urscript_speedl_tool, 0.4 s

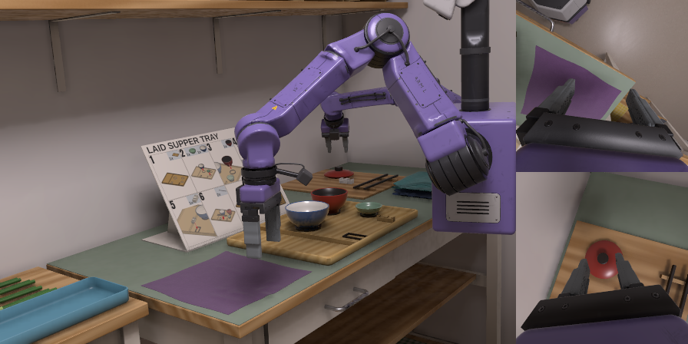R 264 386 2257, 12 84 53, 97 0 -23, 48. L -14 381 1181, 0 100 0, -37 0 -93, 94. Base. Camera 1304, -1 20 98, 100 7 0

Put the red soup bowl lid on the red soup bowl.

speedl(in_tool([-0.021, 0.002, 0.042, 0.01, 0.01, -0.02]), a=5) # right
rq_move(124) # right
speedl(in_tool([0.000, 0.000, 0.000, 0.00, 0.00, 0.00]), a=5) # left
rq_move(0) # left
set_base([0.000, 0.000, 0.000])
